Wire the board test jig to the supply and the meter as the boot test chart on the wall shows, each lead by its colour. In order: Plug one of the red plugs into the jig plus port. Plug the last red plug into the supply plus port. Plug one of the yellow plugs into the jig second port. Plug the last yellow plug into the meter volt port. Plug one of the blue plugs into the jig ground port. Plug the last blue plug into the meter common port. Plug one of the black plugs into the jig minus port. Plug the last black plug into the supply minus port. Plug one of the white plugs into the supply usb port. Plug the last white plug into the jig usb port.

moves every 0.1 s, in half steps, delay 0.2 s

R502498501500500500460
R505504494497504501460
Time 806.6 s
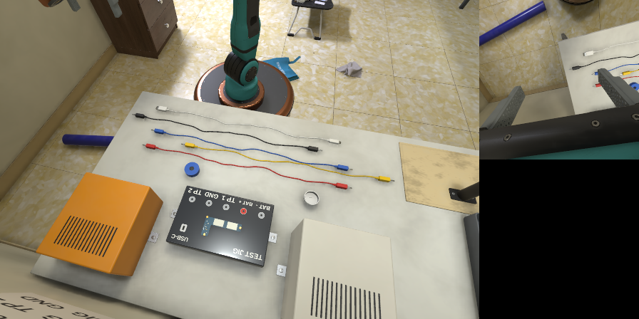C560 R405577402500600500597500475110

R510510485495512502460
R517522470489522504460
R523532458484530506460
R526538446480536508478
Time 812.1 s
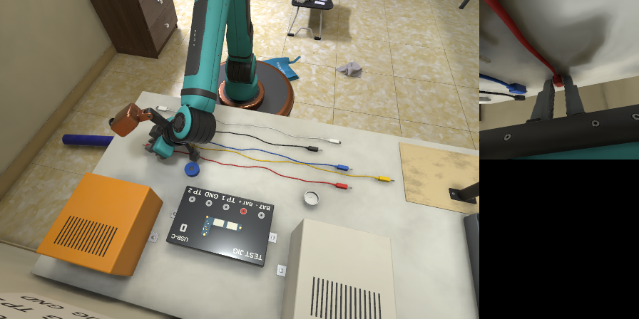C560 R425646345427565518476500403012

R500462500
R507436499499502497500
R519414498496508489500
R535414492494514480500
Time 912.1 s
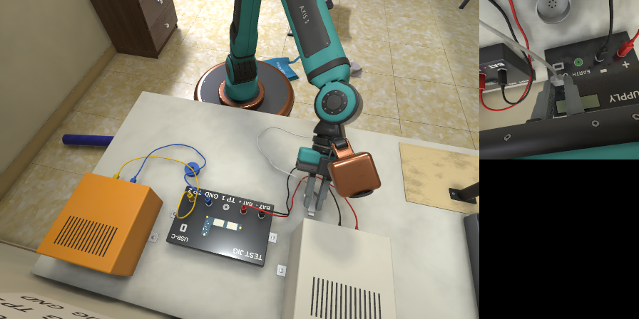C560 R537628287482566427597501477016

hold
hold
R497496501
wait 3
R495516496
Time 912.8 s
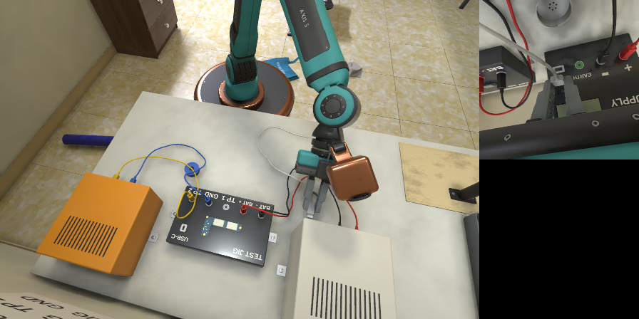C560 R537628287482566427597500477016

R494536490
R494546486501500498500
R494540486
R493524488
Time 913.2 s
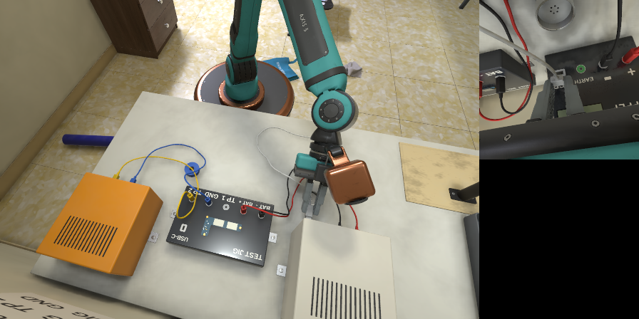C560 R536632286482566427597500477016

R493510488
R494502486
R495498482
R494498480
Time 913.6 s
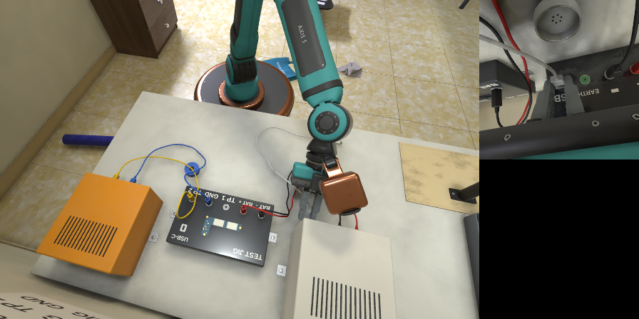C560 R535636283483567427597500477016

R493496477
R492496480
hold
R498496499
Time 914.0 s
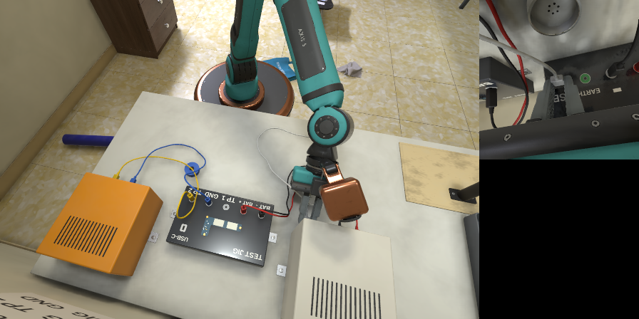C560 R535636280483567428597500477016

R499496506
hold
R498496508
hold
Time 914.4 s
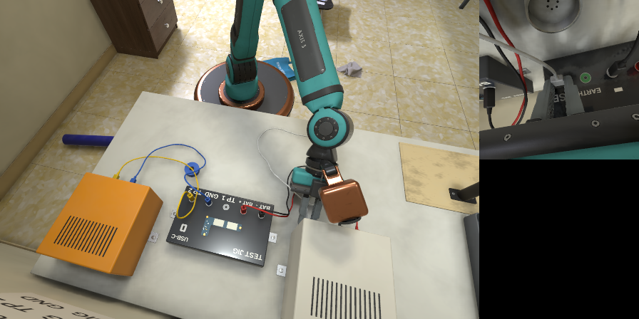C560 R535636280483567428597500477016

hold
R499496506500502500515
hold
hold
hold
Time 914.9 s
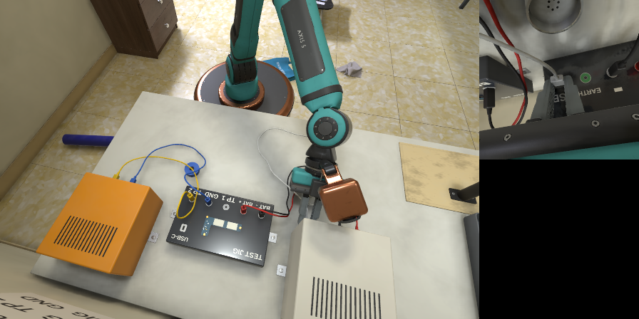C560 R535636280483566427597499477017

R498494504
R500478513
R503456526500498500496
R510428543501492498500
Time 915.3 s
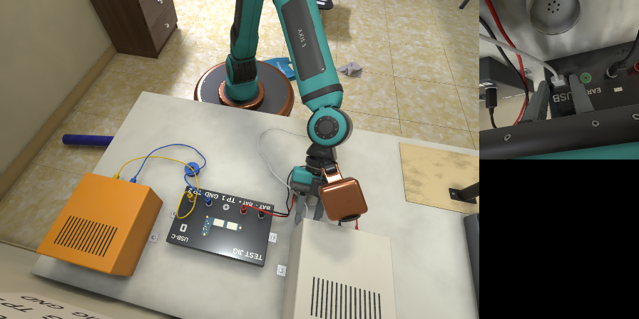C560 R535636281482566427597500476031

R517412557503484499500
R522422564507474499500
R525446568510464498500
R528468567512456499500
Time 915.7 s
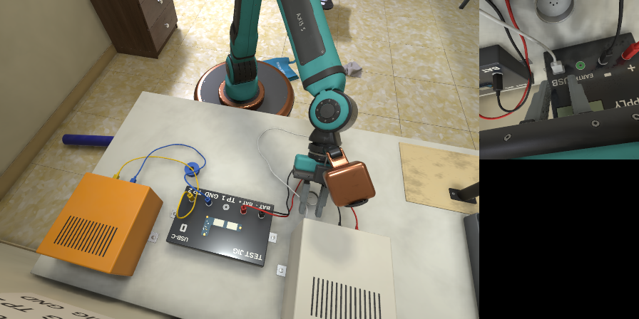C560 R537625288487567427598500482027

R528478567513452500500
R527480569513452500500
R527482569513452500500
R527486569511450501500
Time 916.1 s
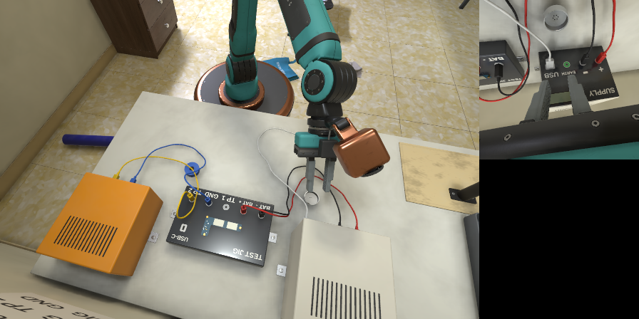C560 R541620298502571430600500502027

R529488569509450500500
R529492569506450501500
R528494571503450499500
R528498571501450498500
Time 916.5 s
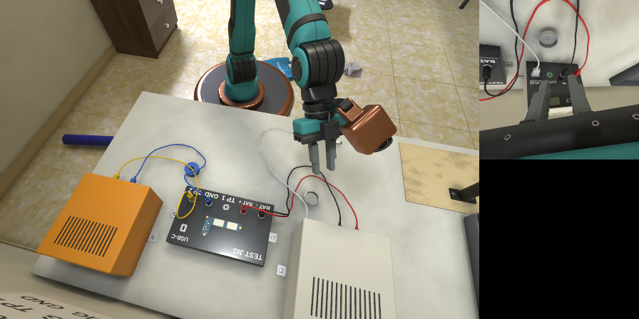C560 R546617310522576439594500534027

R526502570497450496500
R527506569494450495500
R527508569493452492500
R527512569492452489500
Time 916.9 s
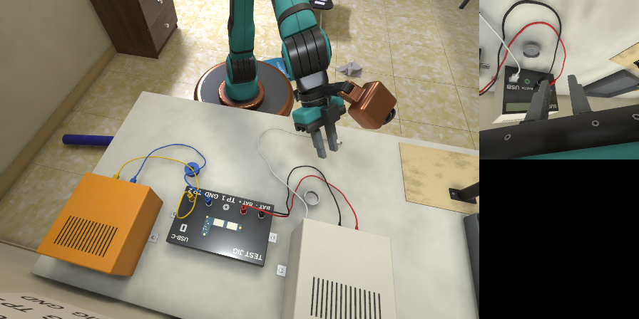C560 R550617320536576446583500556027

R527514569491452487500
R525516568489454486500
R526518566490454484500
R526520566491454482500
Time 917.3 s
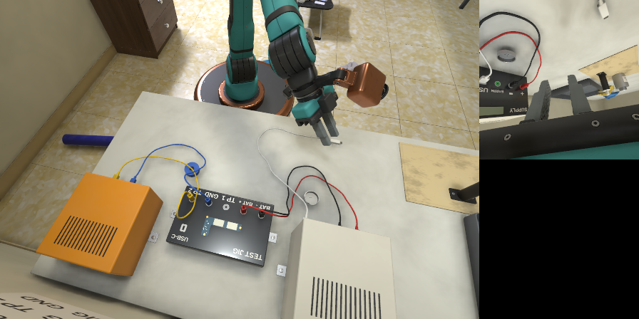C560 R555619333556570456562500579027

R526522566492454480500
R530538561493458481500
R534558554494462484500
R536570535498472490500
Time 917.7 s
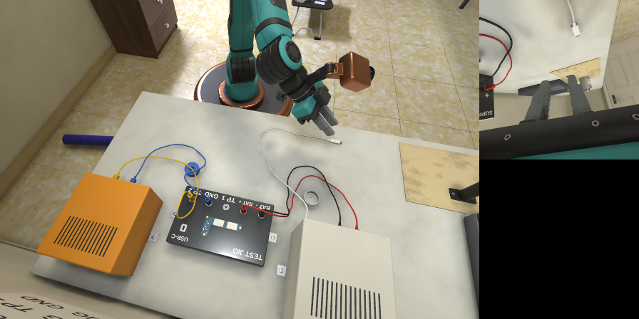C560 R559622342570563467542500591027

R531570519
R519548507
R507524503501498498500
R501506503
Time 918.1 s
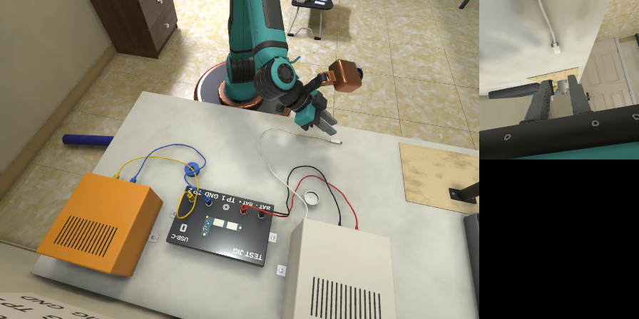C560 R565633349579557479525500597027

hold
hold
hold
R507514499500502500500
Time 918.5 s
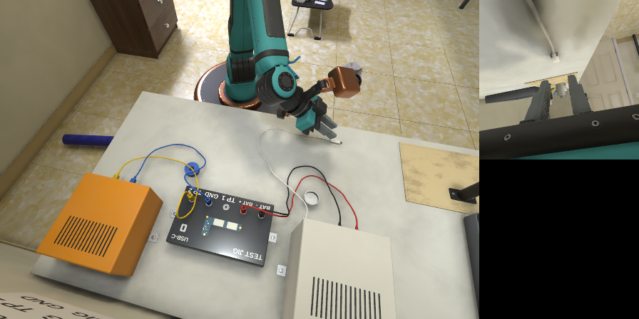C560 R566636349580557480524500597027

R515530496
R520542496500504500500
R519542498
R513536500
R506528501
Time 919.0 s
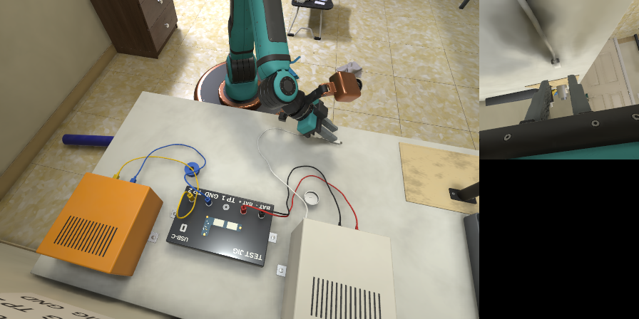C560 R568640349580557479525500597027

R502516501
hold
R499500502
hold
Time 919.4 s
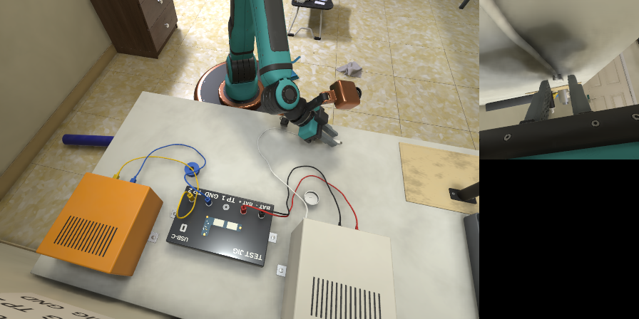C560 R570646348580557479526500597027

hold
R499498502500502500473
hold
hold
hold
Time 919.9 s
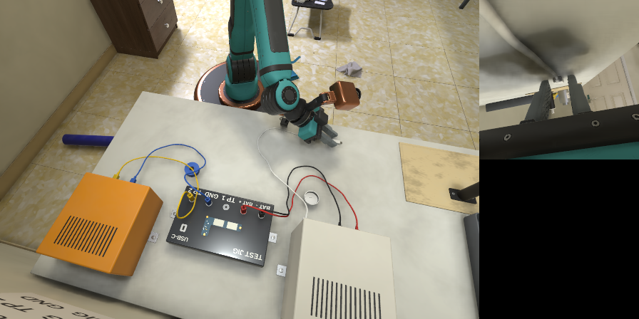C560 R570646348579557478526500596017

R499484502
R497460501
R487434494500500504500
R471412482503500512500
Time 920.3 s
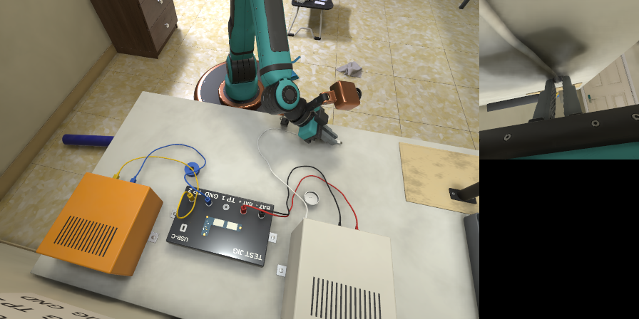C560 R570645348579557478527500596012

R445410462504498524500
R421420442508498535500
R402432428510498543500
R392440421513500546500
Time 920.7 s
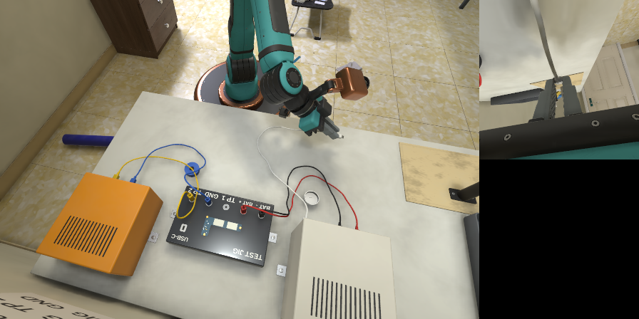C560 R564632344574564479526500596012

R388442419514500549500
R387442421512500548500
R387442421511500550500
R387440421511500550500
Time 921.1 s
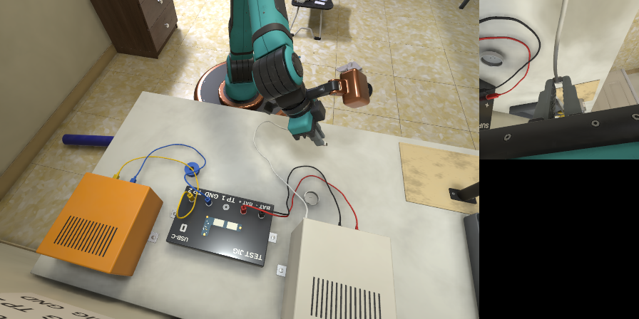C560 R545621329553584486526500597012

R385440420513500551500
R387440421514500549500
R386440423514498549500
R386442423512498548500
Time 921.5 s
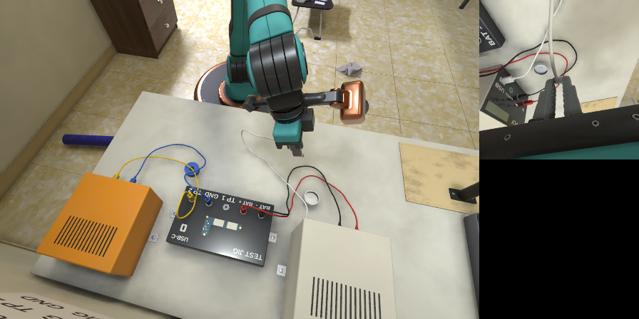C560 R528612317530595491525501597012

R386446423511498550500
R388454424511498550500
R392466425511500550500
R394480429513500551500
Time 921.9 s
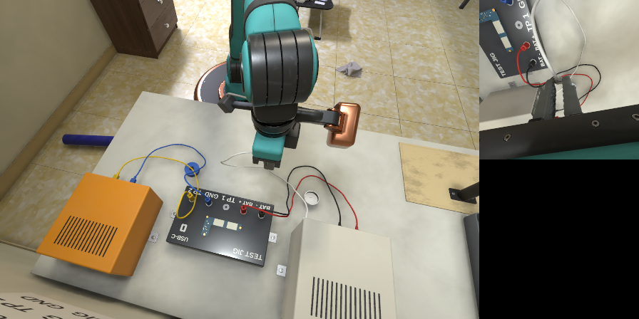C560 R507602302499600499524501597012

R395502432513500551500
R395528432514498549500
R399556433512498548500
R403578435511498545500
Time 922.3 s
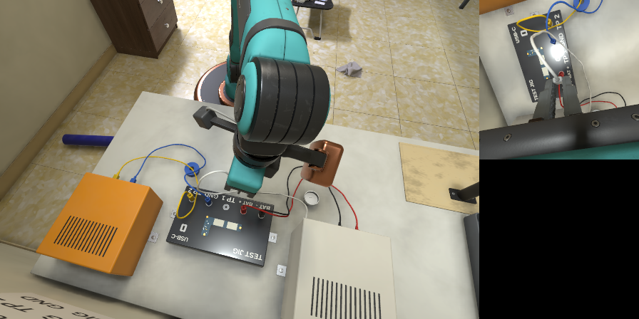C560 R491600291475597506525501597012

R413594445509498540500
R423604458508498533500
R438602477507498523500
R454592489
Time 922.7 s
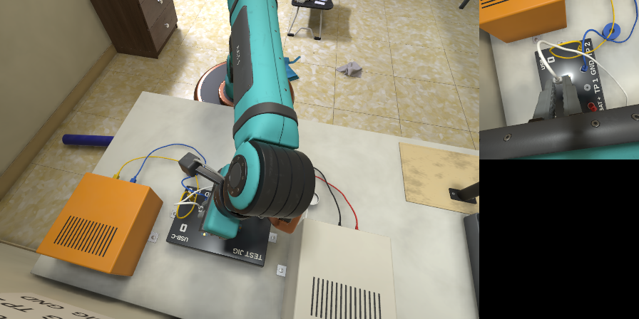C560 R474615280450586512524501597012

R471568499
hold
hold
hold
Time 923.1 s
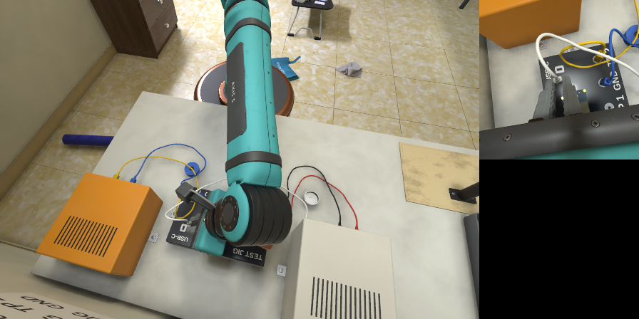C560 R468628278445582513523500597012

hold
R481506507499500502500
R468512511501500503500
R461516512
R468516511
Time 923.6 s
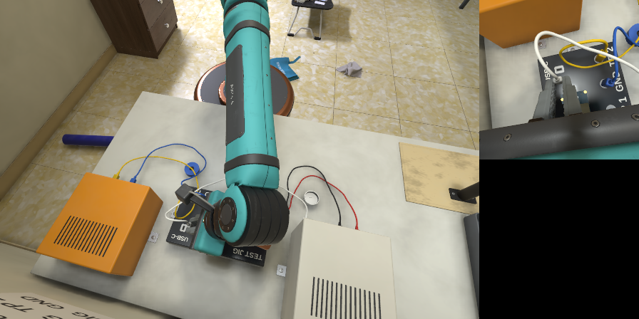C560 R467629279445582513523501597012

R481514507
R489512504
R496514503
R496516503
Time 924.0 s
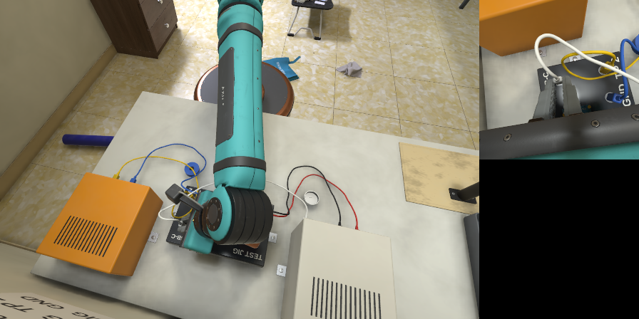C560 R462633280444582513523500597012

R499520502
R499522502
R499522502
hold
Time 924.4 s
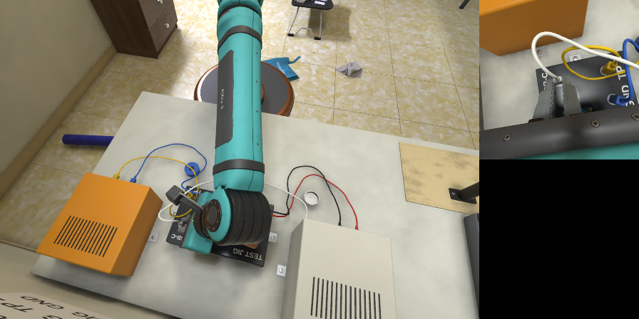C560 R462634280444582513523500597012

R499504502
R497498501
R497496501
hold
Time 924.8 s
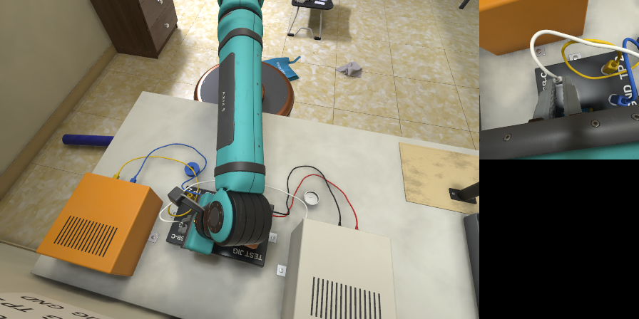C560 R462636280443581513523500597012

hold
R499496502499500502515
hold
hold
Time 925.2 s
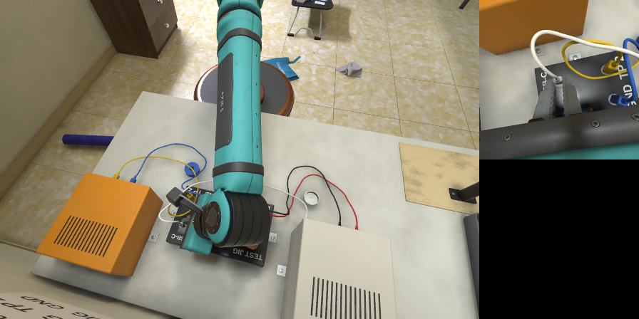C560 R462636280444582514523500597012

hold
R501494503
R506480501
R517460497
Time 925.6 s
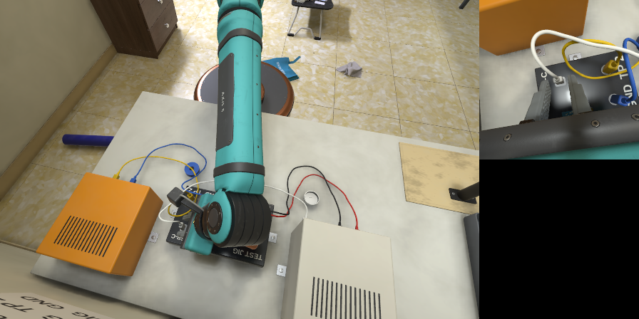C560 R462635280443581514523500597027

R524430496
R527408495501500498500
R521388497
R514378502500500500540
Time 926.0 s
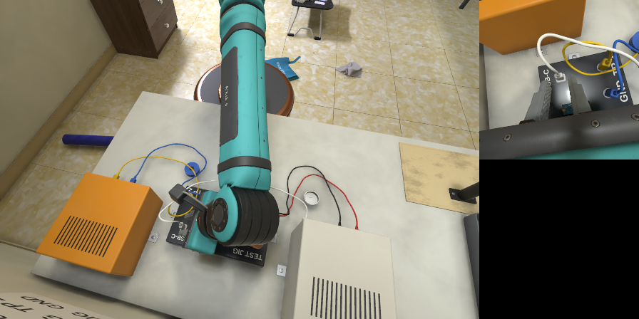C560 R465626279443581514523500597027

R512378521500500500540
R513388546500500500540
R518410578500500500530
R524434603
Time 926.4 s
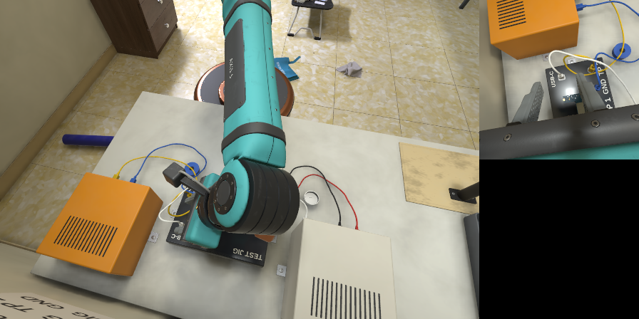C560 R468609280444582514523500597061

R527456618
R528468625
R530474626
R530476626
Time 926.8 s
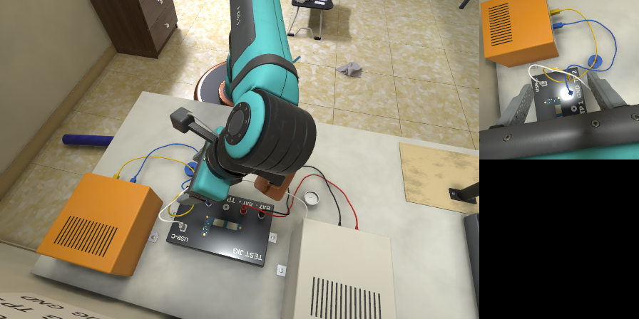C560 R472598297444581513523500597080

R530476621
R527478615
R522482597
R516486577
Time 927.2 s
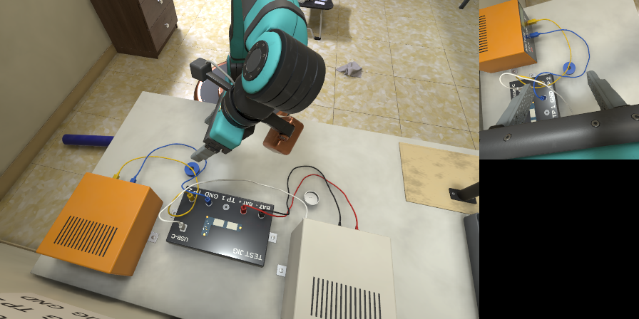C560 R477595317443581513523500597080

R510490547
hold
R500496509
hold
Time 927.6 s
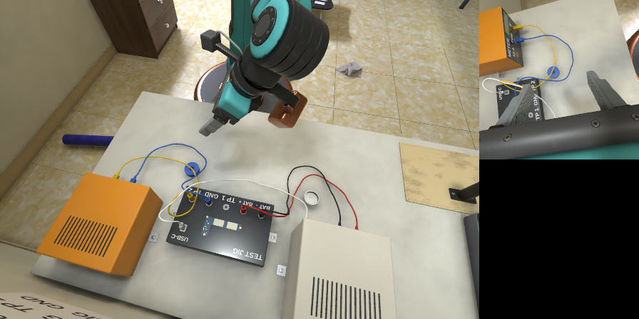C560 R479593329444581513523500597080

hold
hold
hold
hold
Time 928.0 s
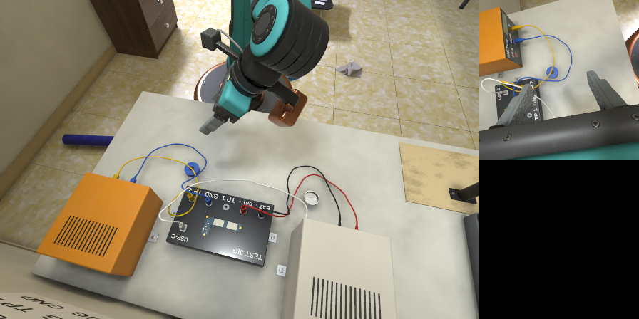C560 R479593329444582514523500597080

hold
hold
hold
hold
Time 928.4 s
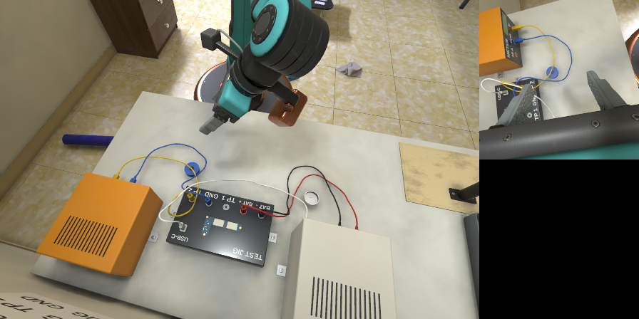C560 R479593329444582514523500597080

done
